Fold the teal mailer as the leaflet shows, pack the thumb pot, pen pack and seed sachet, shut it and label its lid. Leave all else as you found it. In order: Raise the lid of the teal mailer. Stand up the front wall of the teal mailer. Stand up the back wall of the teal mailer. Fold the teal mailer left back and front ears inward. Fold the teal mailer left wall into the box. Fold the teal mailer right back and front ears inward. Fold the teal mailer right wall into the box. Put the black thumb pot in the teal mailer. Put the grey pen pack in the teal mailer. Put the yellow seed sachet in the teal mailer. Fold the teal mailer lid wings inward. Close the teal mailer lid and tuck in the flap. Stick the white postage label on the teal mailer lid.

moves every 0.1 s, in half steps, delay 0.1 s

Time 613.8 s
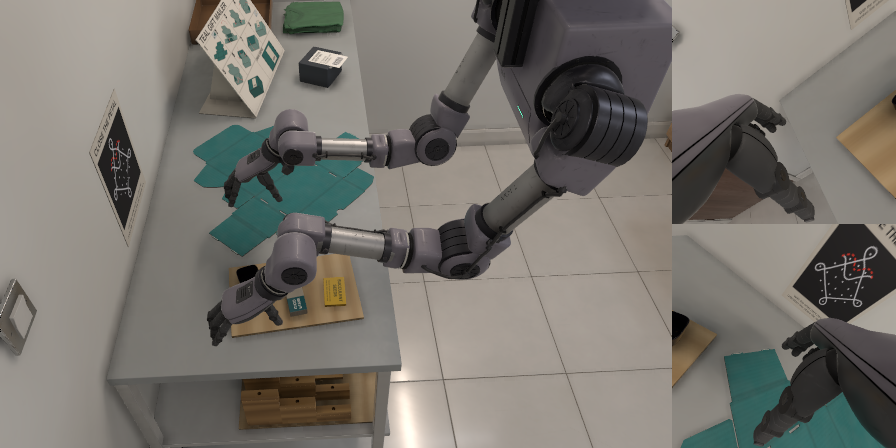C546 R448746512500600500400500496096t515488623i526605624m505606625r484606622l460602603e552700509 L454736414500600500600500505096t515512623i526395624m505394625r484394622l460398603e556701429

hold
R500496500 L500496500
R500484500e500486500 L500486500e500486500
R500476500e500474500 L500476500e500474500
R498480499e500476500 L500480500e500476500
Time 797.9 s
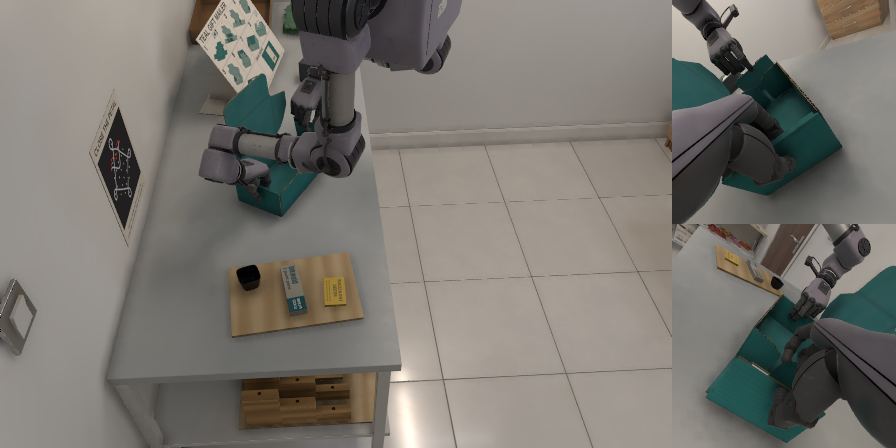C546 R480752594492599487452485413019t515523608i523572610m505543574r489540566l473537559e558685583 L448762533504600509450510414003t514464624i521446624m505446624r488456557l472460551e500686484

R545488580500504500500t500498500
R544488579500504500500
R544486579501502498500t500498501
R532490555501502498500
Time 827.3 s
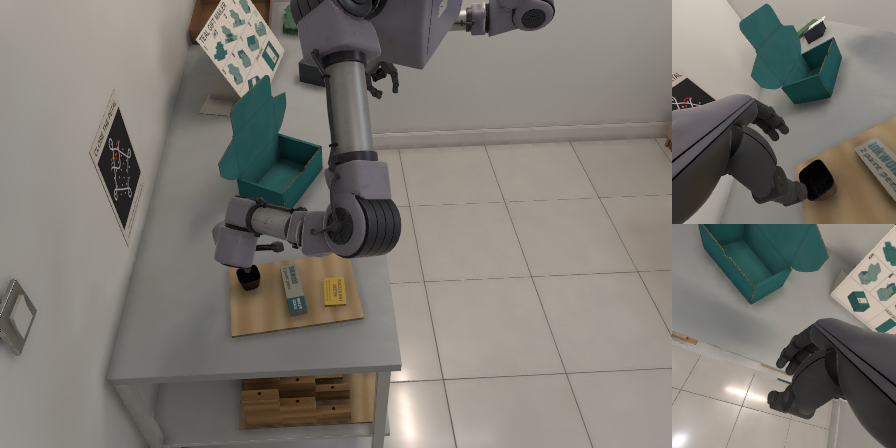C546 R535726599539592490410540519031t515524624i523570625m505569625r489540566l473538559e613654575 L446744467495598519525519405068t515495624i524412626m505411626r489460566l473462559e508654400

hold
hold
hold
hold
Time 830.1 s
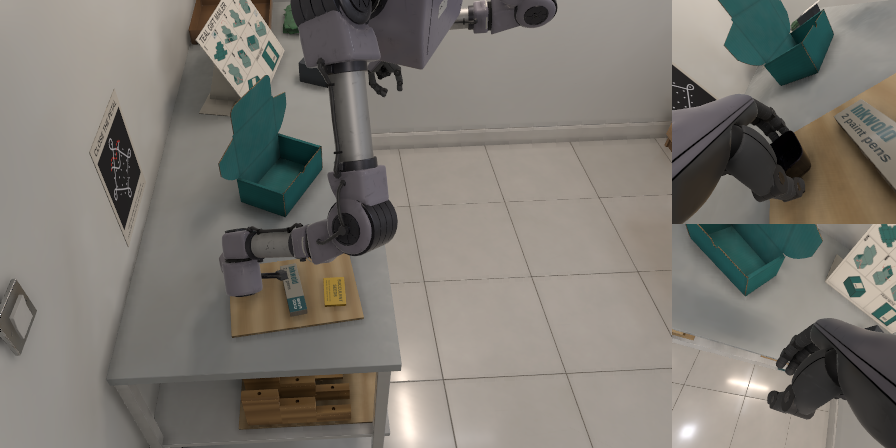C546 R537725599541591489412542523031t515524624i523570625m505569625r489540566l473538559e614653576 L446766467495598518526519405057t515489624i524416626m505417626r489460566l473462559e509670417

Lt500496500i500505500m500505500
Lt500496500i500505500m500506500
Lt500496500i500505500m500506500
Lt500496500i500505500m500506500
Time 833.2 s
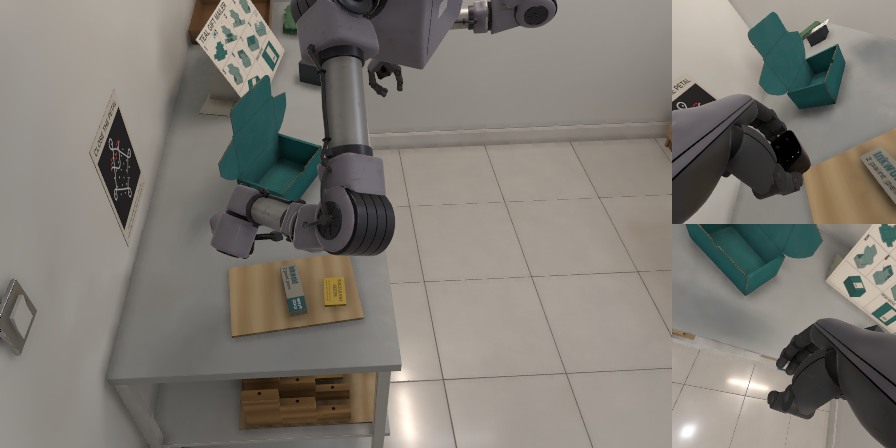C546 R537725599541591489413542524031t515524624i523570625m505569625r489540566l473538559e614653576 L446736467495598518526519405042t515482624i523425625m505426625r488457556l472460551e505647395

L500500500
B495496495
B485490486
B474483475
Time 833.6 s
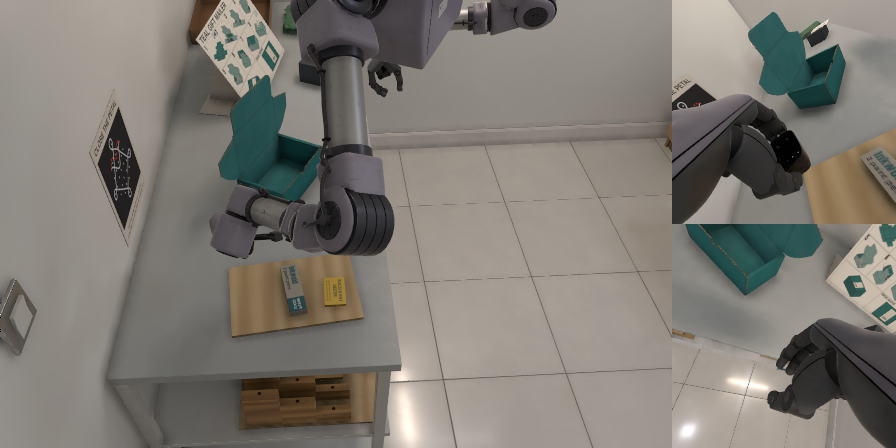C546 R537725599541591489413542524031t515524624i523570625m505569625r489540566l473538559e615654575 L446736467495598518526519405042t515482624i523425625m505426625r488457556l472460551e505647395

B465477467
B457472460
B450469454
B447467451
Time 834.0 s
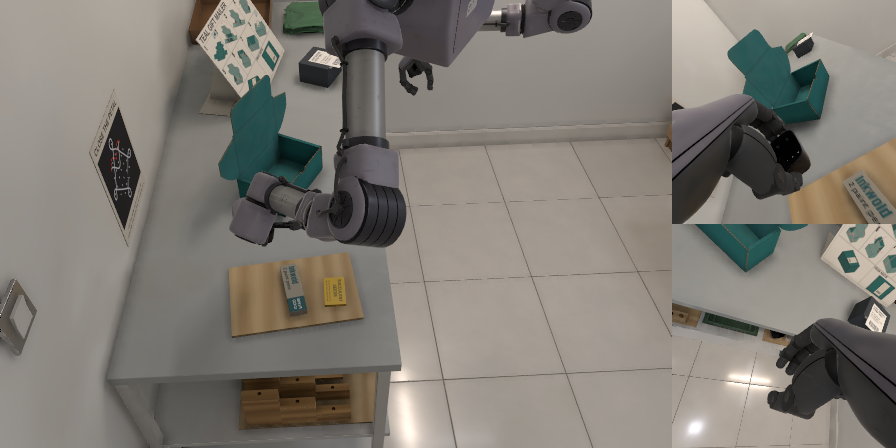C546 R563725601540591485415542532031t515524624i523570625m505569625r489540566l473538559e637654569 L459736478497598519517519403042t515482624i523425625m505426625r488457556l472460551e511647400

B447467451
B448467451
B452470455
B457473460
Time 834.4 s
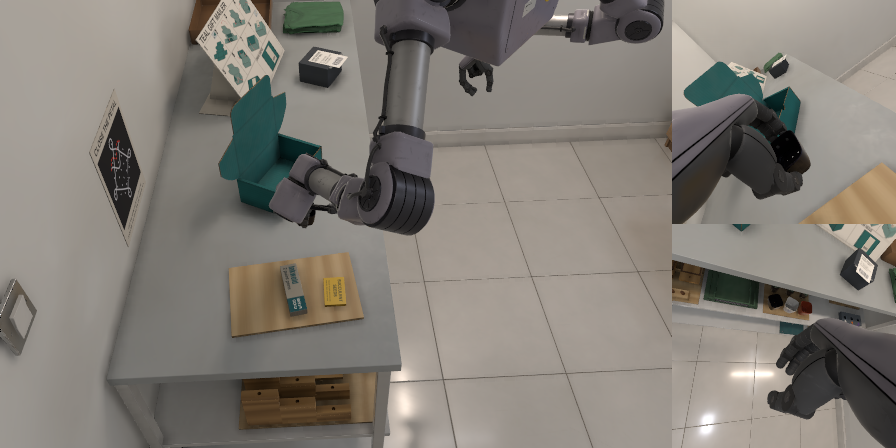C546 R603725597537590479421543545031t515524624i523570625m505569625r489540566l473538559e672653555 L482737491500598519502519402042t515482624i523425625m505426625r488457556l472460551e522647407

B465477467
B475484476
B486491486
B495496495
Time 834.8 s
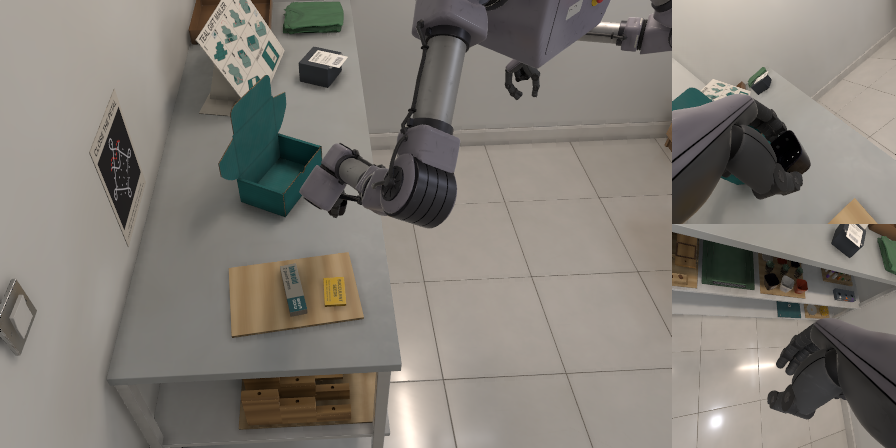C546 R630725591535591475426542552031t515524624i523570625m505569625r489540566l473538559e694653542 L499737499502598519492519402042t515482624i523425625m505426625r488457556l472460551e530647410

hold
hold
hold
hold
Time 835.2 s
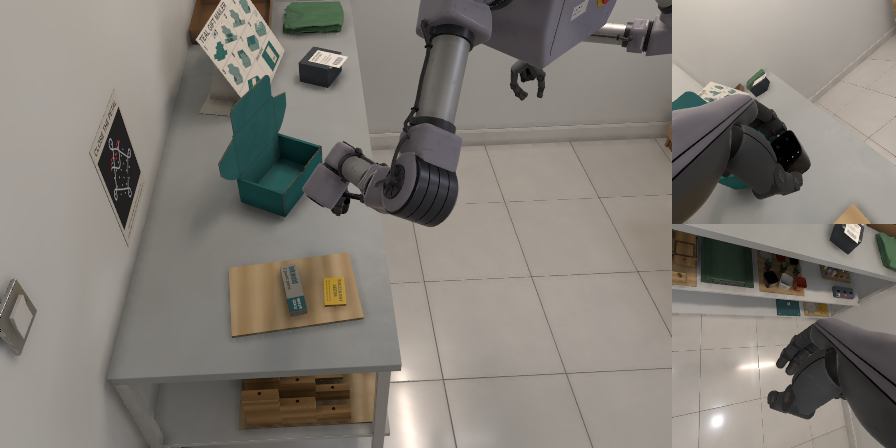C546 R632725591534591475427542553031t515524624i523570625m505569625r489540566l473538559e695653541 L500736499502598519491519402042t515482624i523425625m505426625r488457556l472460551e530647411

L465502536500510500500
L428504570500520500500
L413502588500522500500
L418502582500522500500
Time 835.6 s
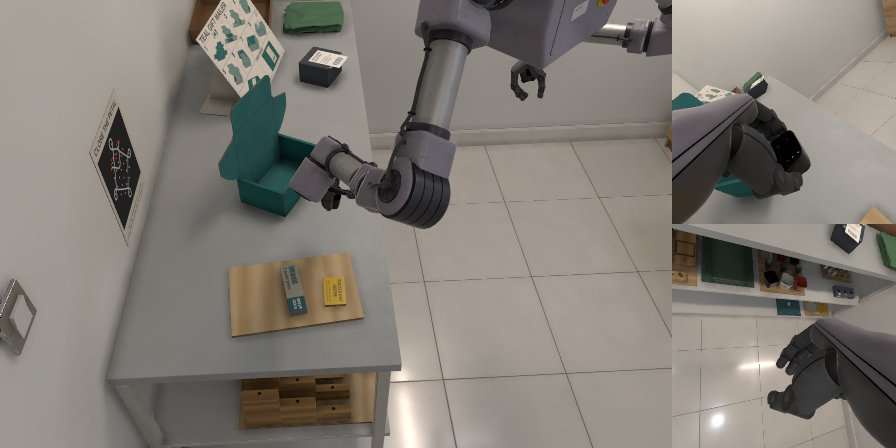C546 R632725591535591475427542553031t515524624i523570625m505569625r489540566l473538559e695654541 L492737507503598519484519403042t515482624i523425625m505426625r488457556l472460551e527656418

L416502584500524500500
L415502583500524500500
L416502581500522500500
L425502583499520502500
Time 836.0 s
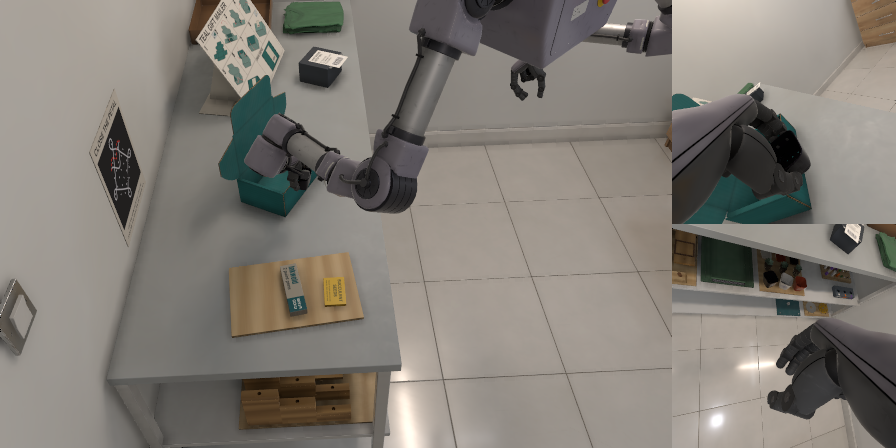C546 R632725591535591475427542553031t515524624i523570625m505569625r489540566l473538559e695654541 L473738524507598519467520408042t515482624i523425625m505426625r488457556l472460551e518672444

L464502593499514502500
L511504598499508502500
L543508601
L548512601
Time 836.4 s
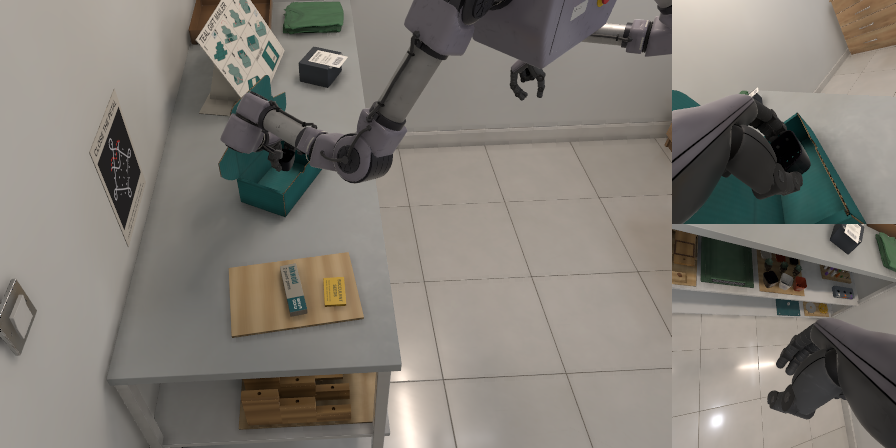C546 R632725591535591475427543553031t515524624i523570625m505569625r489540566l473538559e695654541 L465739544509598518456520412042t515482624i523425625m505426625r488457556l472460551e512679471

L535542579
L516576553t500488499i500505500
L504596527
L497598510
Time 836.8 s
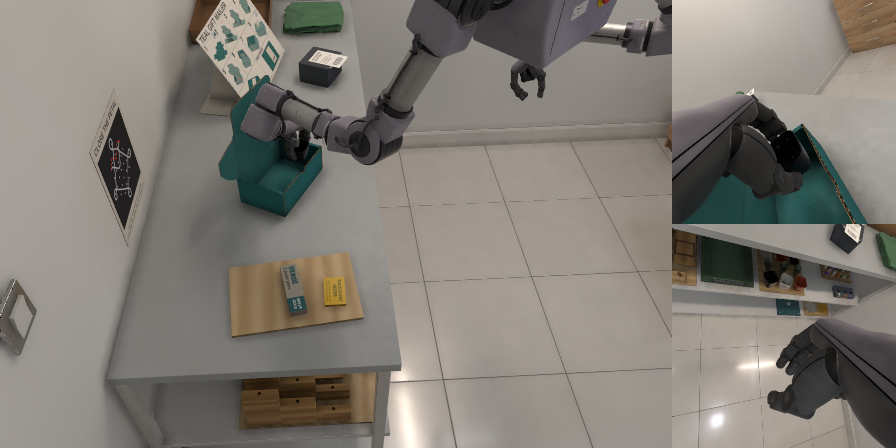C546 R632725591535590475427543553031t515524624i523570625m505569625r489540566l473538559e695654541 L473748561509598517456519412042t515482624i523425625m505426625r488457556l472460551e518681490

L497578500
L498550499
L500530497
L501518498
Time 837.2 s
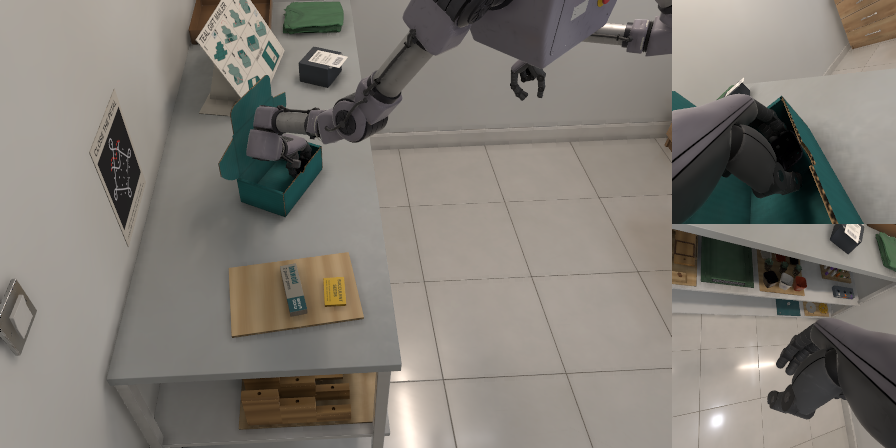C546 R632725591535591475427542553031t515524624i523570625m505569625r489540566l473538559e695654541 L472765563509598517456519412042t514482625i523425626m505426625r488457556l472460551e511676501

hold
L500502500
hold
hold
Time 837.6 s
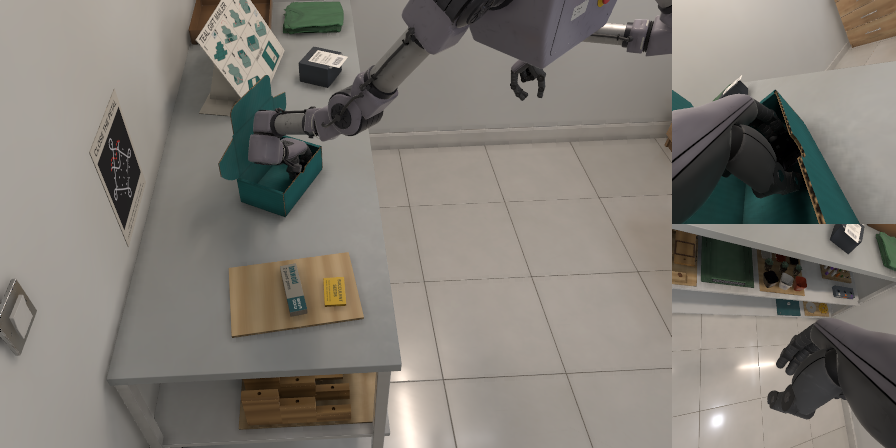C546 R632725591534591475427543553031t515524624i523570625m505569625r489540566l473538559e695654541 L472767563508598517456519412042t514482625i523425626m505426625r488457556l472460551e509674503

Lt501489498
Lt500495500i500502500m500503500
Lt500501500i500499500m500499500
hold
Li500499500
Lt500500499i500499500m500499500
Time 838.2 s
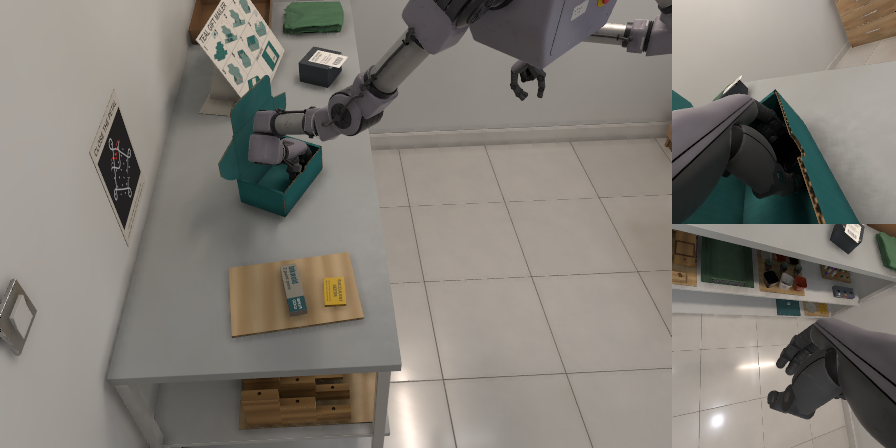C546 R632725591534591475427543553031t515524624i523570625m505569625r489540566l473538559e695654541 L472767563508598517456519412046t514485625i523424626m505425625r488457556l472460551e509674503

Lt500501500i500498500m500498500
Lt500505500i500495500m500494500r500501501l500501501
Lt501508500i501493500m500492500r500501505l500501504
Lt501505500l501502505
